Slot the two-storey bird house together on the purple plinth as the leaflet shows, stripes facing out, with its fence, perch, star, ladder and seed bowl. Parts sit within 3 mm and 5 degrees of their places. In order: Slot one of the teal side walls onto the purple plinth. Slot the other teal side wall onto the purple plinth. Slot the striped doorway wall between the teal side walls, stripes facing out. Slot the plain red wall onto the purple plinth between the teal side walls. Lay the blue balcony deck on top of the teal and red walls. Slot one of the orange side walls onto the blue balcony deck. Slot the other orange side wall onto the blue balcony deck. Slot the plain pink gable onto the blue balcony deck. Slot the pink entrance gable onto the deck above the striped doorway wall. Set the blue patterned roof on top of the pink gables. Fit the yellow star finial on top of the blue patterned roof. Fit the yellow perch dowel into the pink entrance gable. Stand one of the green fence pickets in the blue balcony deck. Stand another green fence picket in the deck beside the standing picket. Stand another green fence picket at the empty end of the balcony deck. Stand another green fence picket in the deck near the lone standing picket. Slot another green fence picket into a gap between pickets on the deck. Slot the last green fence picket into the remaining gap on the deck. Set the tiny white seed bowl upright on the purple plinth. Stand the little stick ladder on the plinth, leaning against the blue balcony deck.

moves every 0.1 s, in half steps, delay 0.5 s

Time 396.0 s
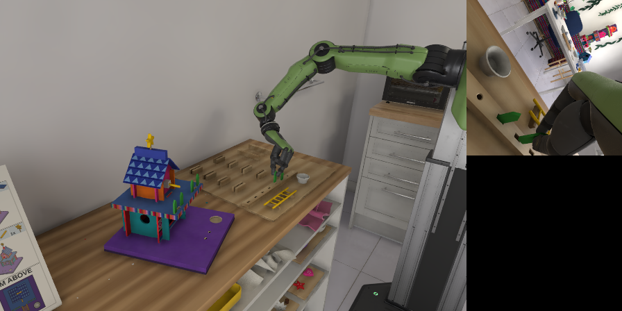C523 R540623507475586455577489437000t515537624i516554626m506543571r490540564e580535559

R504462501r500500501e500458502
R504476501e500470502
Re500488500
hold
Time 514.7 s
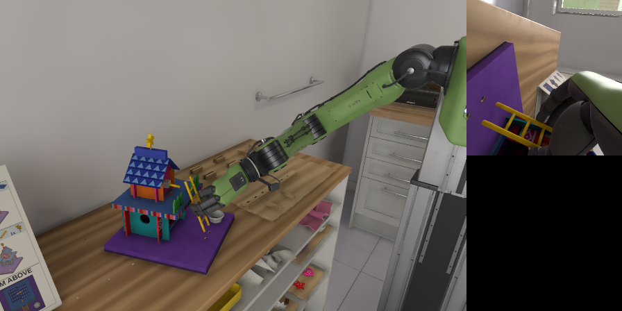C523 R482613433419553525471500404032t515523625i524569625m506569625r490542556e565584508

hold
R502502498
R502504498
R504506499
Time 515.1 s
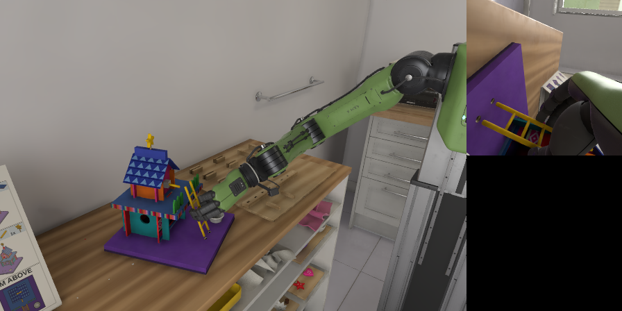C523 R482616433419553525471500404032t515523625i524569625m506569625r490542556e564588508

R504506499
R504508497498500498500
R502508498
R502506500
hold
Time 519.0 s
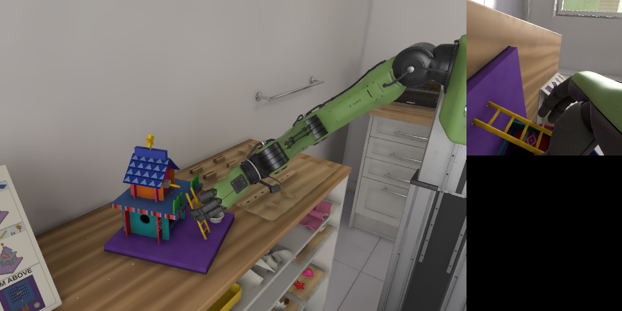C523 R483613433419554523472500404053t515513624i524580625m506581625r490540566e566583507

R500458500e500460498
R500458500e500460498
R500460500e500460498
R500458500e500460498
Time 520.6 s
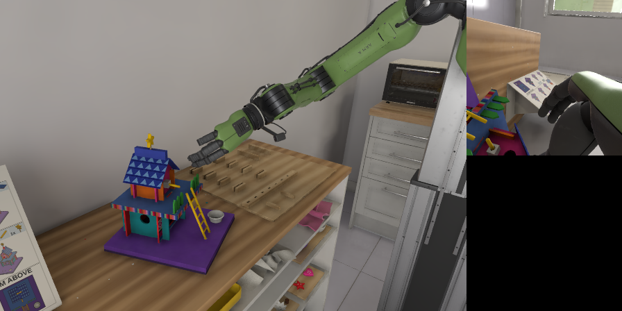C523 R483578433419554523472500404053t515513624i524580625m506581625r490540566e566548507

Rt500490501i497512501m499482489
Rt500482500i494520500m499469471
Rt500479498i494520497m500470458
Ri495512497m501485465
Rt500492498m501495480
Rm500499492
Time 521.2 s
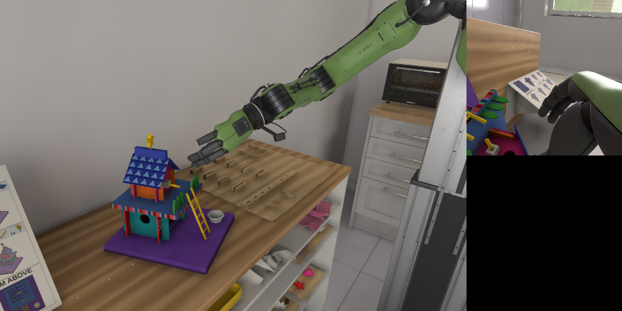C523 R483578433419554523472500404053t515512625i523581626m506579625r490540566e566548507

hold
Rt500508501i499496501
Rt500516501i499489501
Rt500515501i499488501
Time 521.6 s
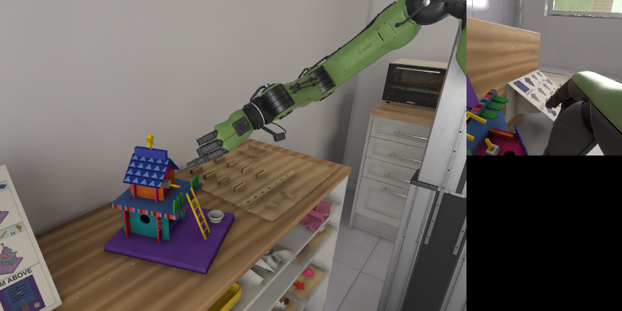C523 R483578433419554523472500404068t515490624i517602625m506545583r490540566e566548507

Rt500512500i500487500
Rt500513500i500488500
Rt500514500i500488500
Rt500513500i500488500
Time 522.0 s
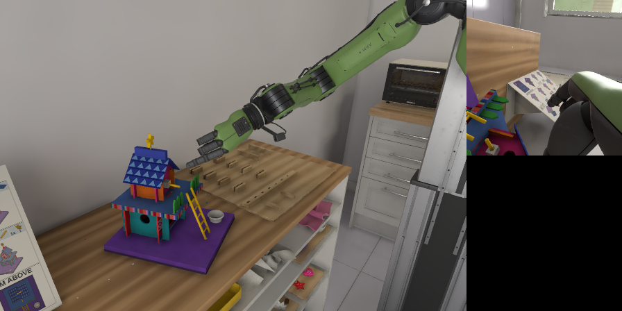C523 R483578433419554523472500404069t515490623i515604624m506544575r490540566e566548507

Rt500510500i500488500
Rt500508500i500488500
Rt500508500i500488500
Rt500499500i500498500
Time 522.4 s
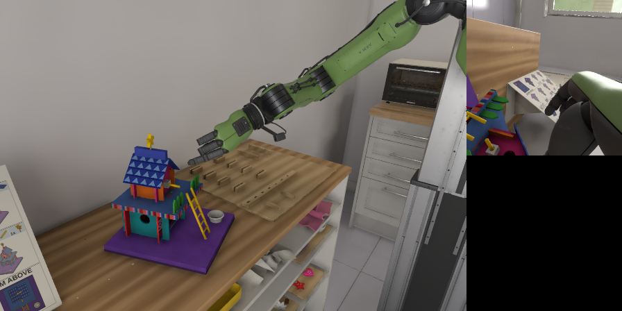C523 R483578433419554523472500404042t515508624i515587625m506544575r490540566e566548507

Rt501505499i501494499m500500498r500500499
Rt500504500i500496500m501500500r500500501
Rt500504500
Rt500499500i500501500m500500501r500500501
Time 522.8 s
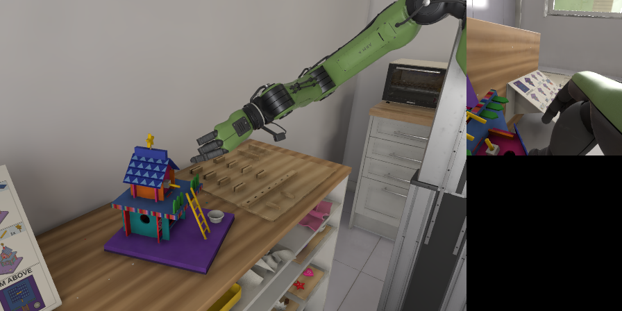C523 R483578433419554523472500404021t515522624i515572625m506543574r490540566e566548507

Rt501505499i501495499m500500499r500500499
Rt500502500i500499500m499500500r500500499
Rt500503499i500496499
Rt500506498i500494498m500500497r500500497
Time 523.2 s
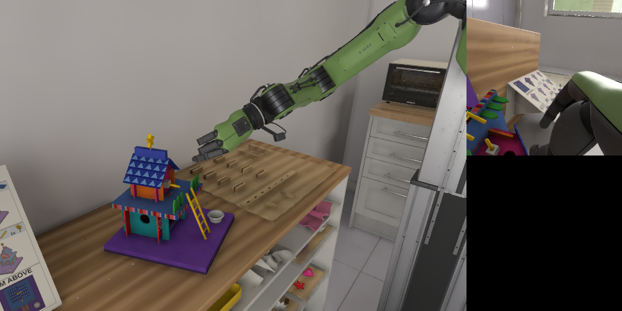C523 R483578433419554523472500404012t515528624i516565625m506543573r490540566e566548507

Rt500499500i500502500m500500501r500500501
Ri499504501m500500501r500500501
R499498504t500496502
R489488522498502502500
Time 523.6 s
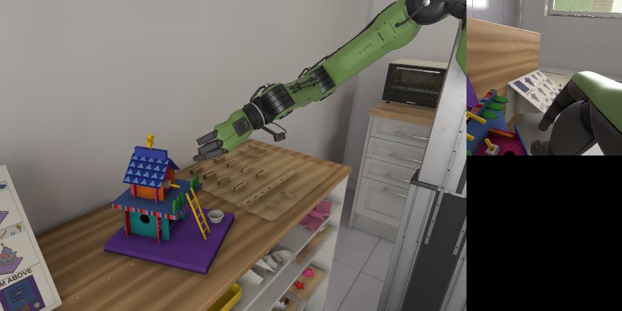C523 R483578433419554523472500404007t515531624i516562625m506543574r490540566e566548507

R477472539496504503500
R465454555494506503500
R458436560492506503500
R458418546490502501500
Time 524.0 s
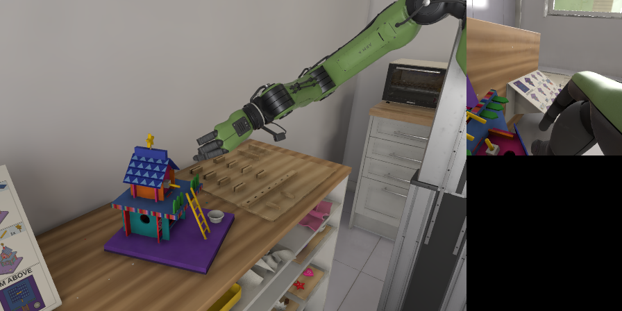C523 R483578433419554523472500404007t515531624i515562625m506543574r490540566e566548507

R462410521488498500500
R478414489489494493500
R492424459490490489500
R503444443492490487500
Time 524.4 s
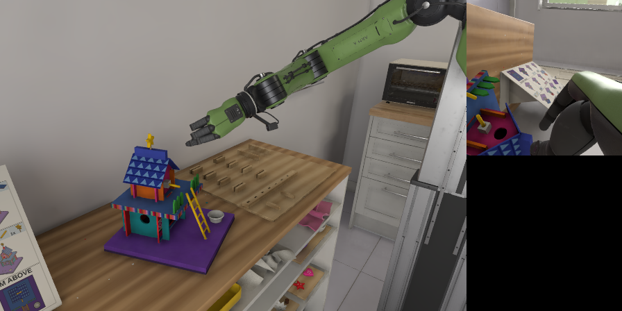C523 R477571442419553524469496405008t515530625i515563625m506543574r490540566e561537514

R506466451496492488500
R506486467499496492500
R502496486
hold
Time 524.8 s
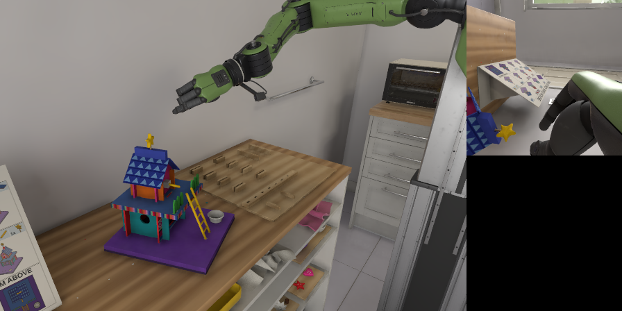C523 R470553444420557518472489405008t515530625i515563625m506543574r490540566e548501519

R500500502
hold
R502502500
R500510500e500510502
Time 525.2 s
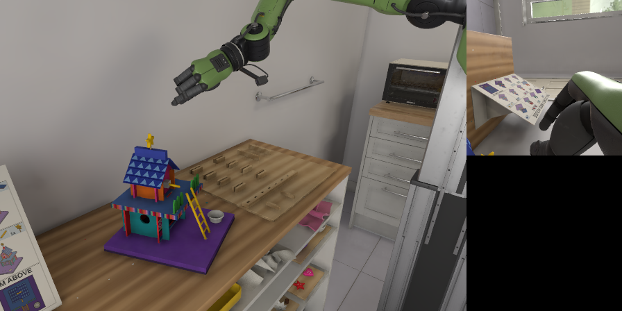C523 R472547435423563512476489404008t515530625i515563625m506543574r490540566e542477507

R500522500e500524502
R500536500e500536500
R500546500e500542498
R500554498e499542496
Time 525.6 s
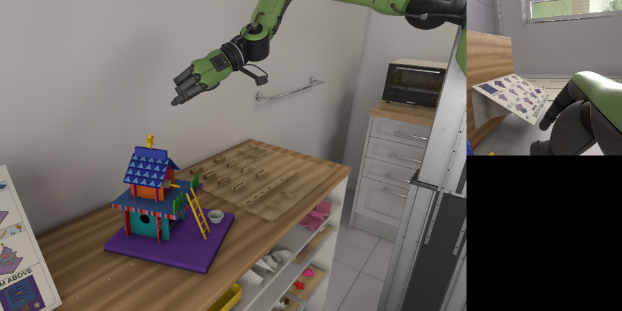C523 R472547435423563512475488404008t515530625i515563625m506543574r490540566e542477507

R500554498e497542494
R500552498e500542498
R500550498e500544498
R498548498498500502500e500544500
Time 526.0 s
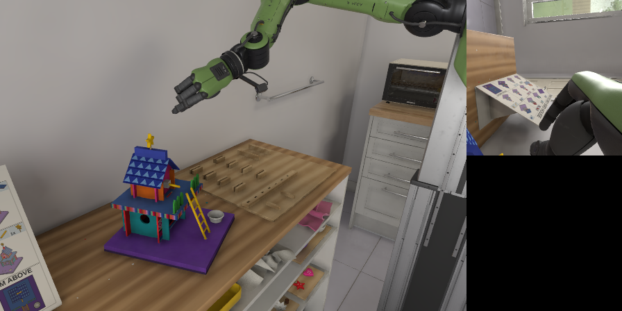C523 R472553435423563512475489404008t515530625i515563625m506543574r490540566e542481507

R497546496e500544500
R499546496e500544500
R499548496e500544500
R499548496e500544500
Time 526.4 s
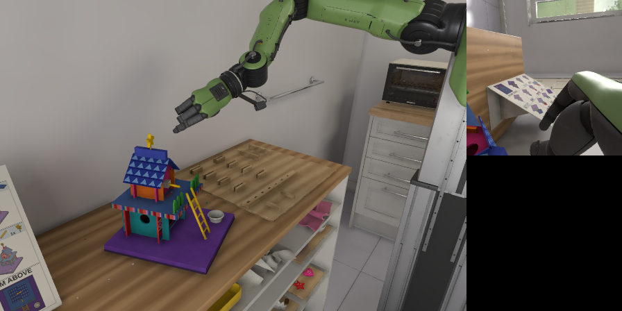C523 R472564435424564513475490404008t515530625i515563625m506543574r490540566e542491506

R500546498e500544500
R500548498e500546502
R500546498e500546502
R498542498e500546502
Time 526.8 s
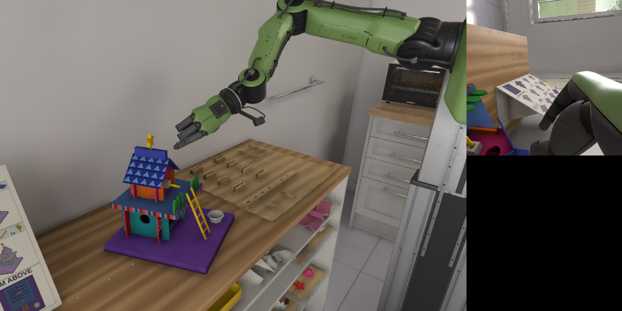C523 R472574435424564512475489404008t515530625i515563625m506543574r490540566e542501506

R499532496e503544504
R500520498e501530504
hold
hold
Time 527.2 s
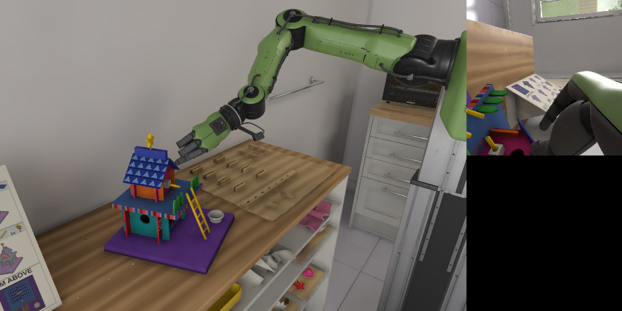C523 R472584435424564513475489404008t515530625i515563625m506543574r490540566e542511506

hold
hold
R500502500
R496504503
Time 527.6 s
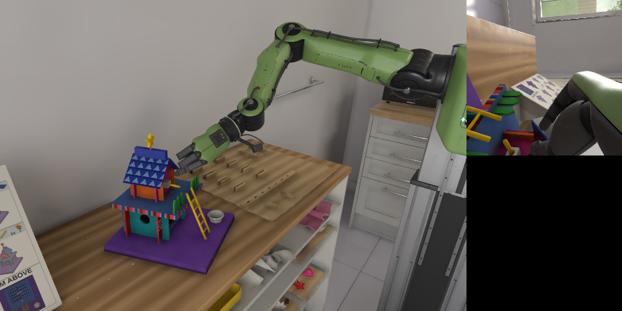C523 R471590435423563512475488404008t515530625i515563625m506543574r490540566e542519507

R482510515501500496500
R473514522
R480508517
R493502507500498498500
hold
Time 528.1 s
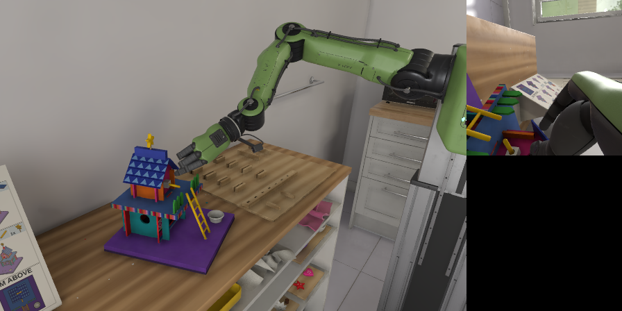C523 R471590435423563512475489404008t515530625i515563625m506543574r490540566e542519507

hold
R502502498
R500512498e499510496
R500528500e500526498
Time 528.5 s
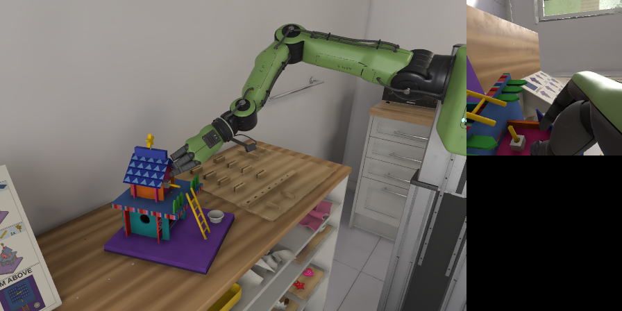C523 R467592438425565512475490404008t515530625i515563625m506543574r490540566e542521507

R500540500e500536498
R500542500e500540498
R498534498e500534498
R500516498e500518498
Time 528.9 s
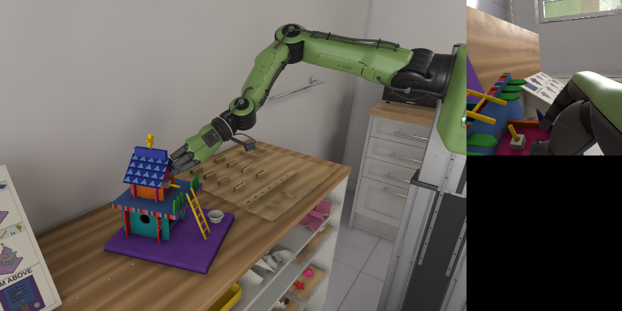C523 R467592438425565512476490403008t515530625i515563625m506543574r490540566e542521507

hold
hold
R502500502
hold
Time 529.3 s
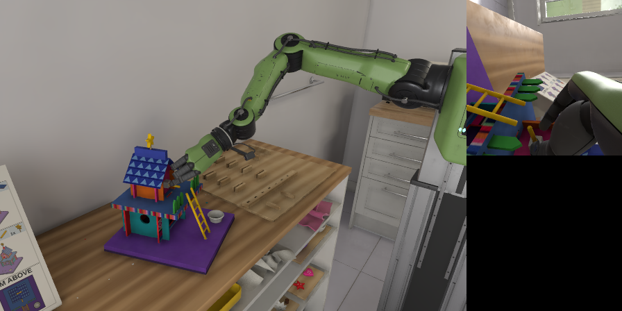C523 R467600438425565512476490403008t515530625i515563625m506543574r490540566e542528507

Rt500504500i500499501
Rt500507500i501496501
Ri501495500
Rt500503499
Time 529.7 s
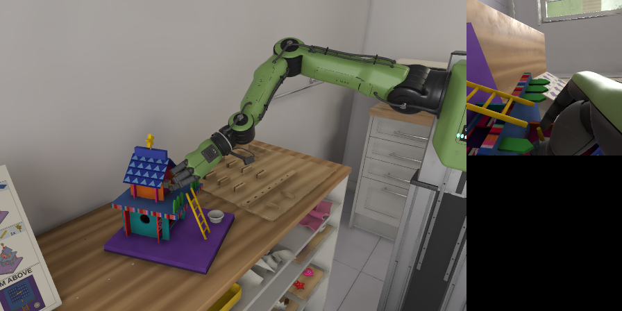C523 R467602438425565512476490403008t515530625i515563625m506543574r490540566e542530507

R500500500t500504498i500494498m500500498r500500498
Rt500502499i500498499m500501500r499500500
Rt500503499i500497499m500500499r500500499
Rm500500498r500500498
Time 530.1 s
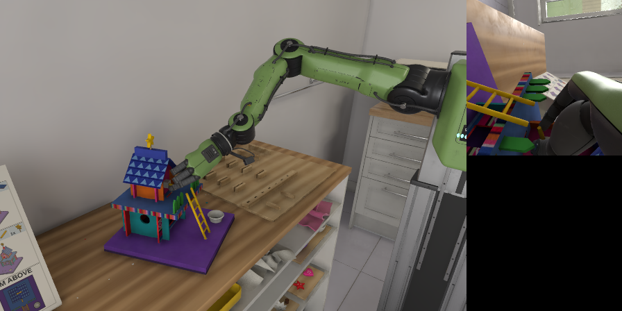C523 R467602438425565512476490403005t515533625i515562626m506543574r490540566e542530507

Rm500500497
Rt500502500m500500497r500501498
R500498500r500501498
R500496500
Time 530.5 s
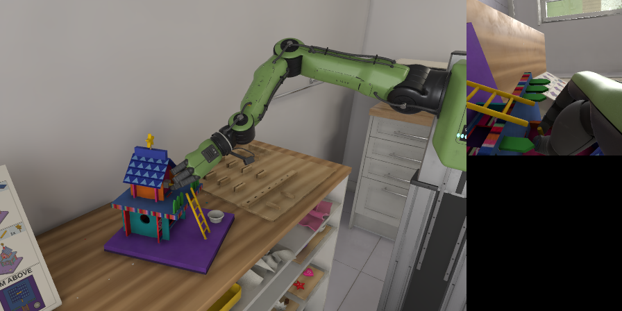C523 R467602438425565512476490403000t515538624i516556625m506544573r490540565e542530507

Rm500500499
hold
hold
R498500500
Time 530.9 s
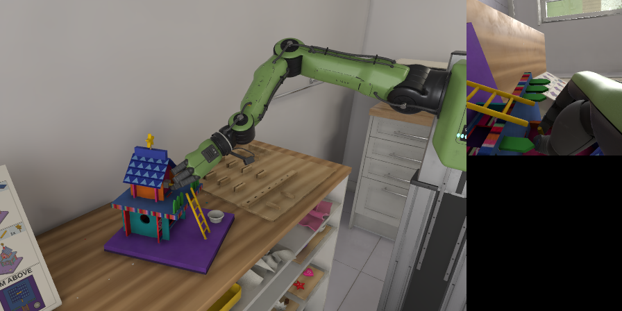C523 R467602438425565512476490403000t515538624i516556625m506544571r490541563e542530507

R496500501502502500500
hold
hold
hold
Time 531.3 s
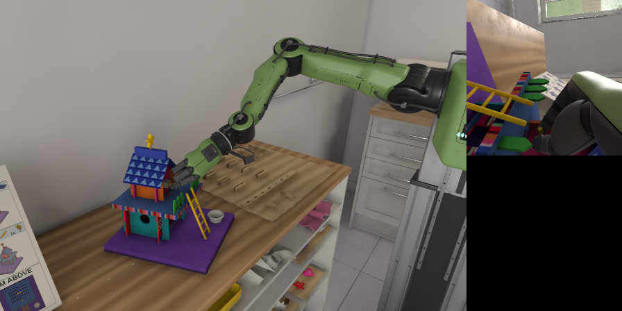C523 R467601438425565512476490403000t515538624i516556625m506544570r490541561e542530507

hold
R500496500
R500494498
R502492500
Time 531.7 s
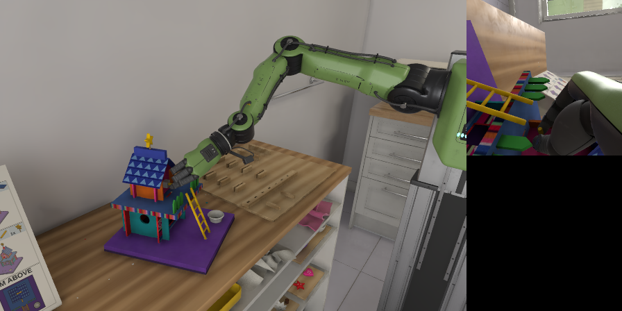C523 R467601438425565513475491404000t515538624i516556625m506544569r490541561e541529506

R502496500
hold
hold
hold
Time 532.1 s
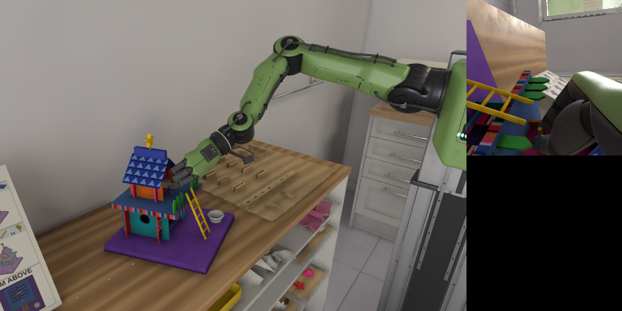C523 R467601438425565513475491404000t515538624i516556625m506544569r490541561e541528506

hold
R502500498
hold
hold
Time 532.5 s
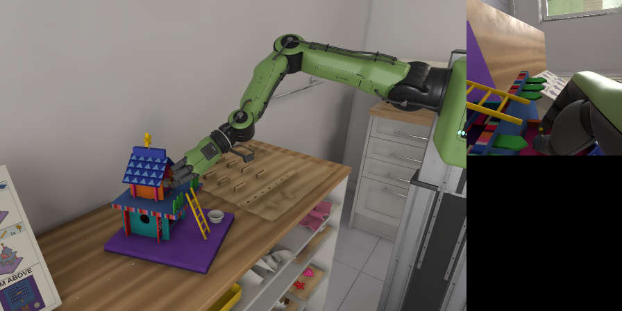C523 R467600438425565513475491404000t515538624i516556625m506544569r490541561e541528506

hold
hold
R502504500e503512506
R502506500e503516506
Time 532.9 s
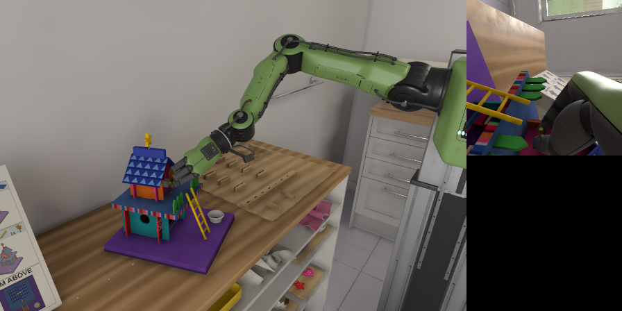C523 R467600438425565513475491404000t515538624i516556625m506544569r490541561e541527506

R500504500e501510504
R500500500500500500500
hold
hold
R500500500
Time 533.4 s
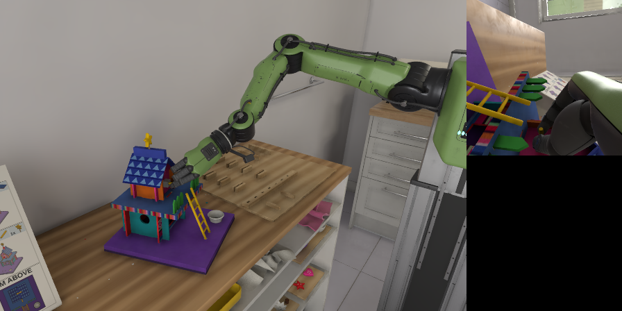C523 R467601438425565513475491404000t515538624i516556625m506544569r490541561e541528506

Rt500502500i500499500
Rt501500500i500499500
Rt500498500i500501500
Rt500497500i500503500
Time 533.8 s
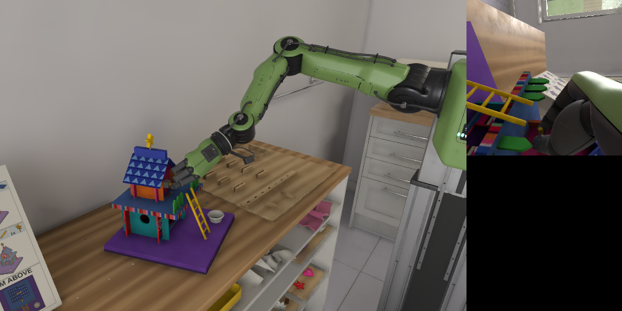C523 R467601438425565513475490404000t515538624i516556625m506544569r490541561e542529506

Rt500496500i500505500
Rt500495500i499505500m500500501r500500501
Ri499504500m500500502r500499503
Rt500497500m500500502
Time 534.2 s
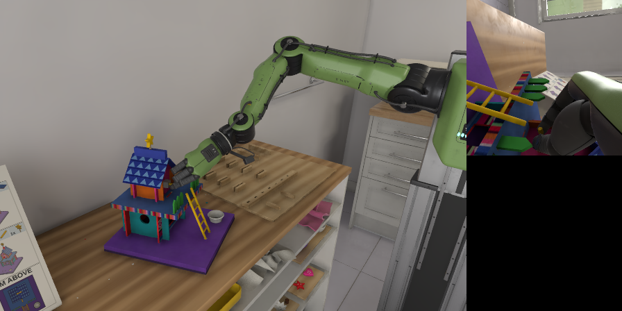C523 R467601438425565513475490404000t515538624i516556625m506544569r490541561e541529506

Rm500500502r500499503
Ri500501500m500500502r500500502
Rm500500502
hold
